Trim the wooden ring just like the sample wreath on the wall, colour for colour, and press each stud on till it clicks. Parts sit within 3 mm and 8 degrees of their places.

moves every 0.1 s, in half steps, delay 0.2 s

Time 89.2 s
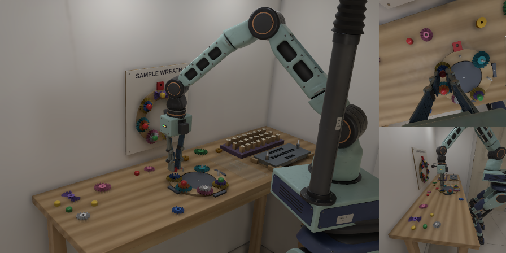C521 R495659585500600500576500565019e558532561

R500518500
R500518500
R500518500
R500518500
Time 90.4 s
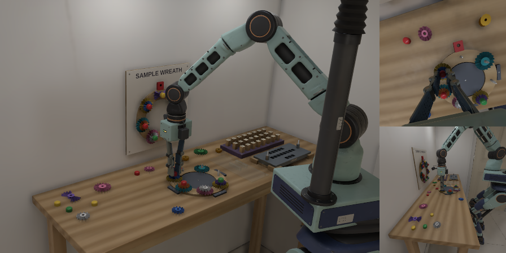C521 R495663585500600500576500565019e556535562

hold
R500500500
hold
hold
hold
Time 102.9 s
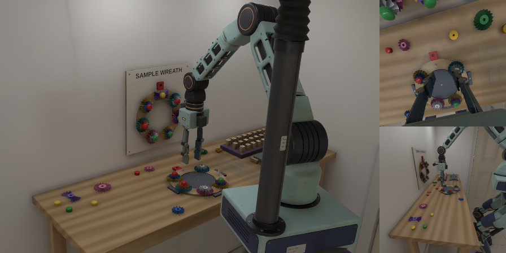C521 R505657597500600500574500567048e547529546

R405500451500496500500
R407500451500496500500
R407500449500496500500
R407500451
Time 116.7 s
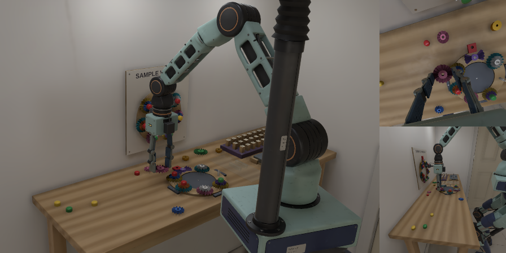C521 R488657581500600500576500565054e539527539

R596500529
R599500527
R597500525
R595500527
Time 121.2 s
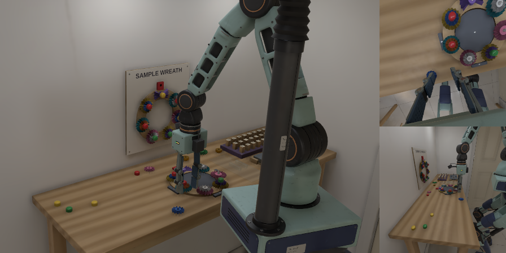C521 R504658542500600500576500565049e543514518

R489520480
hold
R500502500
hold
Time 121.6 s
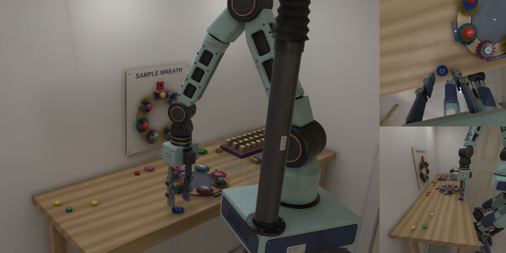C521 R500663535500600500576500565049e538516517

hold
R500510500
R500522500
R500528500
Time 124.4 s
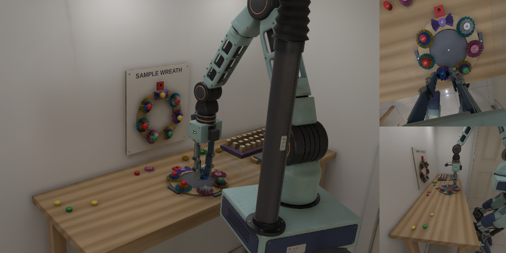C521 R522656572500600500576500565037e555517532

R546504577
R539510566
R527512545
R516510527
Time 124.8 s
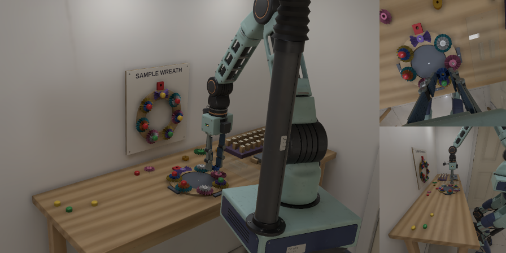C521 R533657589500600500576500565037e559521540

R508504514
R501500504500500500500
R500500500
hold
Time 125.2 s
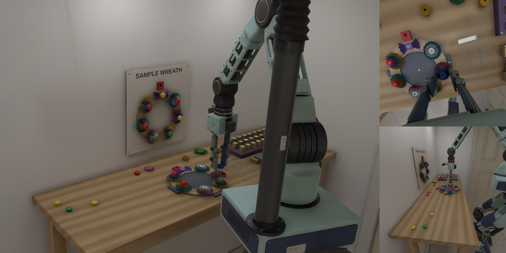C521 R536659595500600500576500565037e560522542

R500502498
R500508498
R498514500
R498518500
R500518502
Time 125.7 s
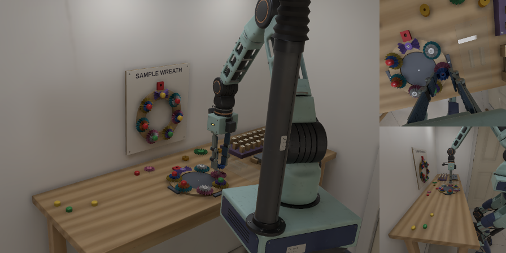C521 R536660595500600500576500565037e560523543

R500520500
R500518500
R500512500
R500506500
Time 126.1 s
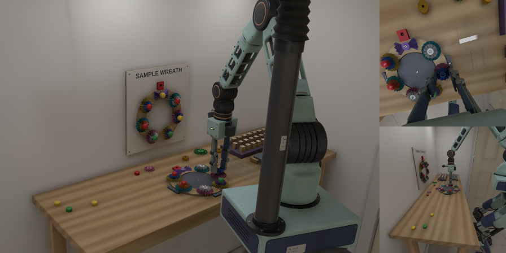C521 R536664595500600500576500565037e559525546

hold
hold
hold
R500500500500500500510
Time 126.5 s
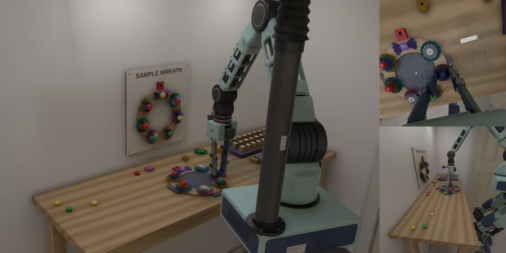C521 R536665595500600500576500565037e559526546

hold
hold
hold
R500492500
R500476500
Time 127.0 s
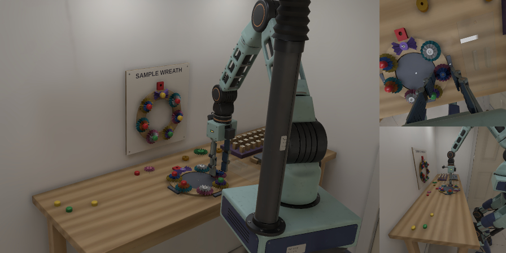C521 R536665595500600500576500565047e559526546

R490466496
R472466487
R447474477
R423482466e472492483
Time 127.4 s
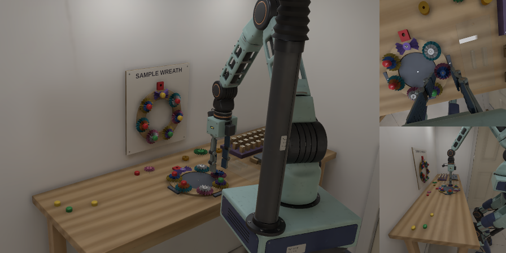C521 R534660594500600500576500565047e559523542

R410492460500500500484
R404498457
R406500457
R404500457
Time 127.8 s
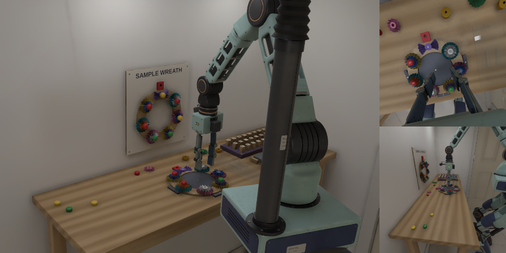C521 R517657587500600500576500565045e551522539

R406500457
R404500457
R404500459
R404500457
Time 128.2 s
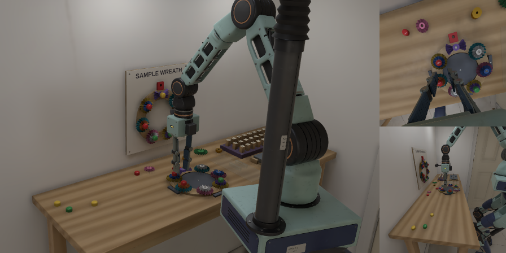C521 R496657577500600500576500565031e540524536

R404500457
R406500457
R406500459
R404500457
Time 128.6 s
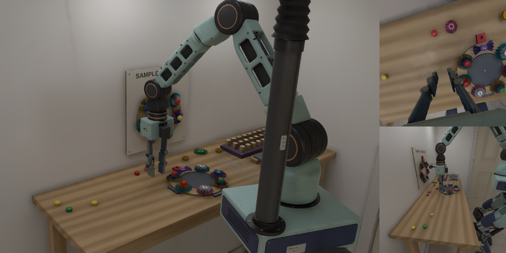C521 R475657568500600500576500565031e529528533

R404500457
R404500457
R406500459
R406502459
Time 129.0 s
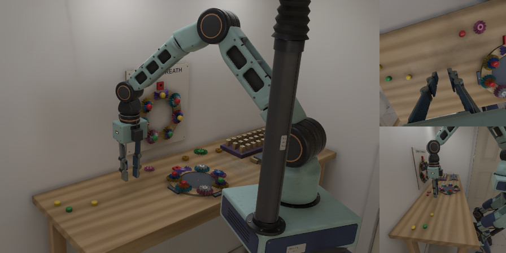C521 R454657558500600500576500565031e517535529

R404502457
R404500457
R404500459
R406500459
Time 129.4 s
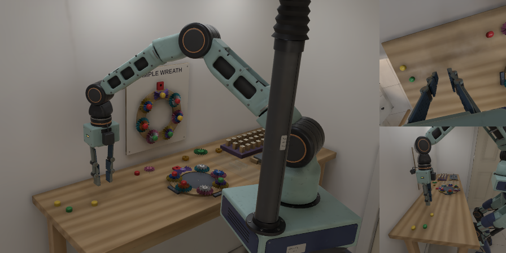C521 R433657549500600500576500565031e505546524

R410508460
R419520466
R437528475
R458530483
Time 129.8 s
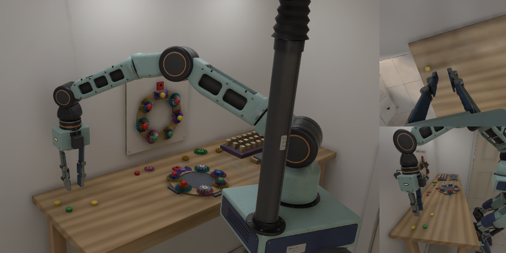C521 R413658540501600500576500565031e493564519

R475520490500500502500
R490508498
hold
hold
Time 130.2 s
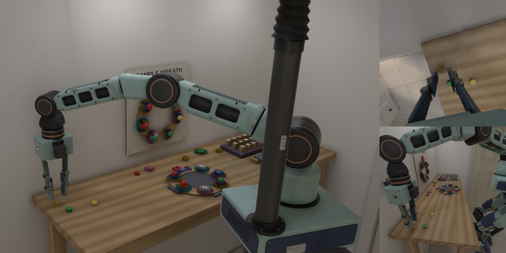C521 R405663537500600500576500565031e489574516

hold
hold
R500510500
R500522500
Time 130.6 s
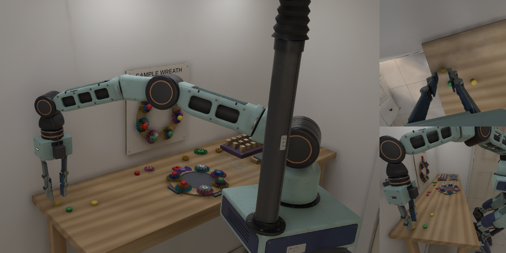C521 R405663537500600500576500565031e489574517

R500528500
R498526500
R500518500
R500508500
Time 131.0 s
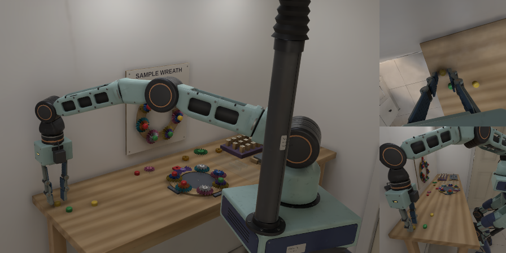C521 R405668537500600500576500565031e488577517

hold
R500500500500500500469
hold
hold
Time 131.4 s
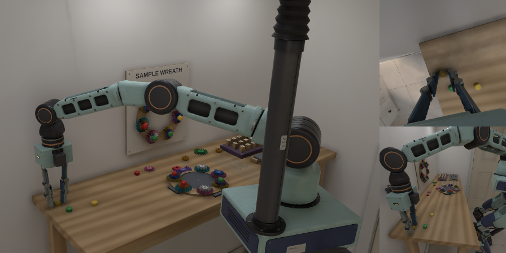C521 R405669537500600500576500565029e488577517

hold
hold
hold
R500496500
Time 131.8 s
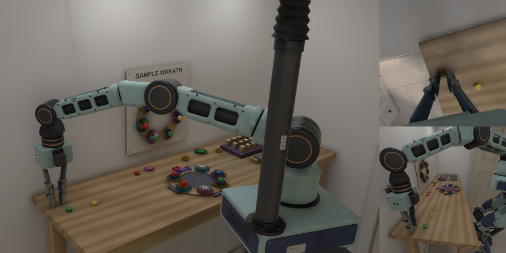C521 R405669537500600500576500565018e488577517

R500476500
R502456502
R516448511
R537452523
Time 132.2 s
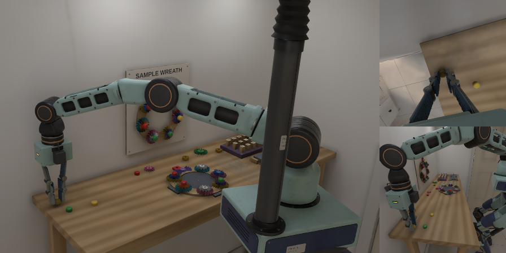C521 R405664537500600500576500565018e489574517

R560466539
R577478550
R586490555
R586496555
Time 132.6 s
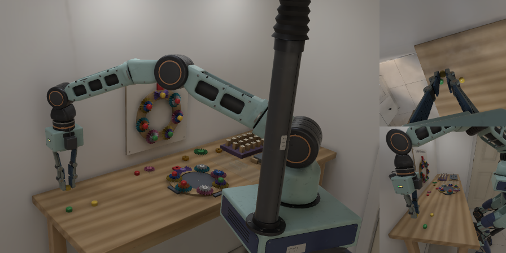C521 R417657545499600500576501565018e497557522

R586500555
R585500557
R585500557
R586500555e551466531
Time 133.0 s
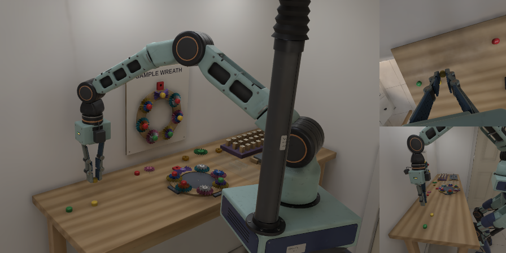C521 R436656557499600500576501565018e508544528

R584500555
R585500557
R586500555
R586500555
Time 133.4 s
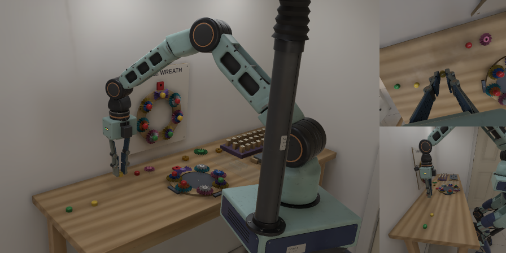C521 R455656569500600500576500565018e519537535

R584498555
R585500557
R587500558
R585500557
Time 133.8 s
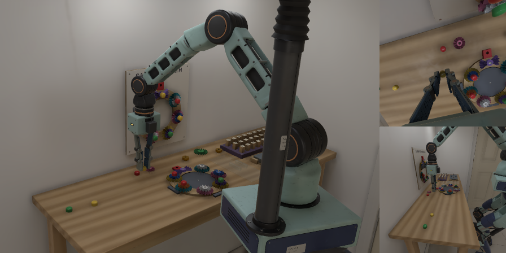C521 R473656582500600500576500565018e529533540

R585498557
R584502555
R577506550
R565510544
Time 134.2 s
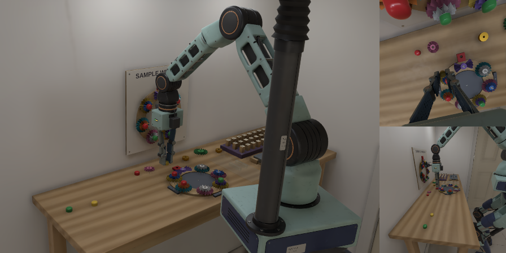C521 R492656594500600500576500565018e539531545

R546510530
R528508517
R513506508
R504502503
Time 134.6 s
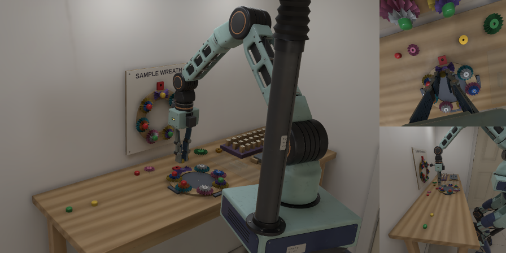C521 R503658601500600500576500565018e544532548

hold
hold
R500514500
R498528500
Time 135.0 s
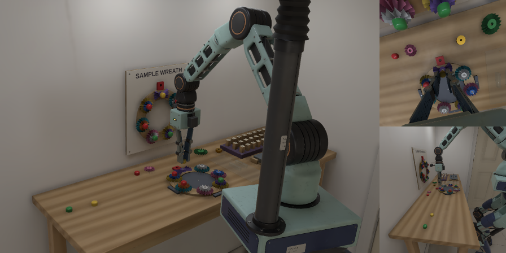C521 R503658601500600500576500565018e544532548

R498530500
R500522500
R500518500
R500518500
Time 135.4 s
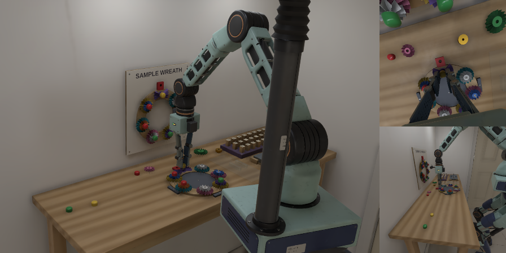C521 R503664601500600500576500565018e543535550

R500518500
R500526500
R500528500
R500526500
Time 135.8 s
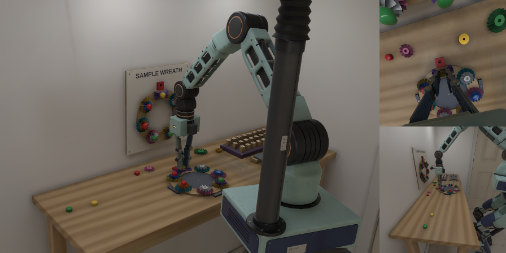C521 R503665601500600500576500565018e542535551

R500516500
R500506500
R500504500
hold
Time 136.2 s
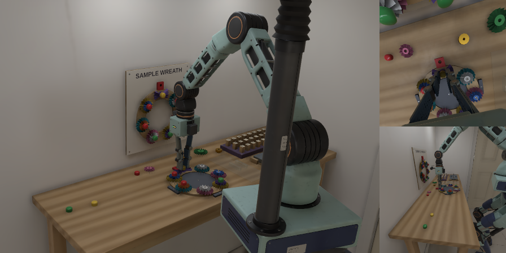C521 R503665601500600500576500565018e542535551

hold
R500500500
hold
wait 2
R500500500500500500511
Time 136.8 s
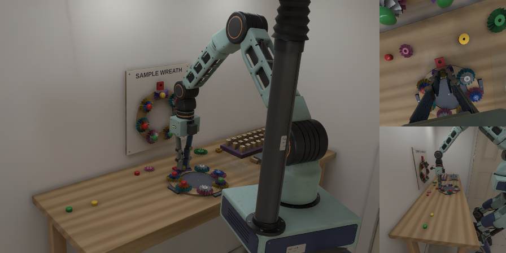C521 R503665601500600500576500565018e542535551

hold
hold
hold
R500496500
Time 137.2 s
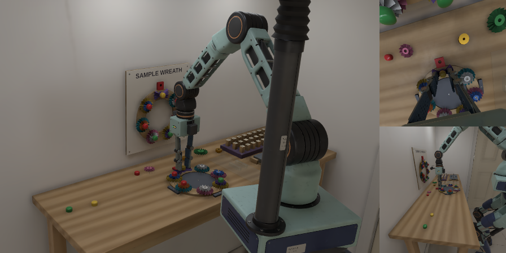C521 R503665601500600500576500565029e542535551

R500482500
R494470499
R478466496500502502500
R457470492502504502500
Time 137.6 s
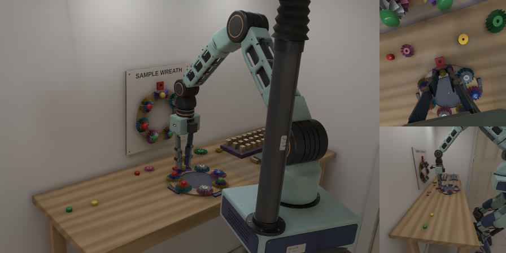C521 R503662601500600500576500565029e543533549

R435480489502504500500
R419488486502504500500
R415496485502504500500
R415500485502504502500
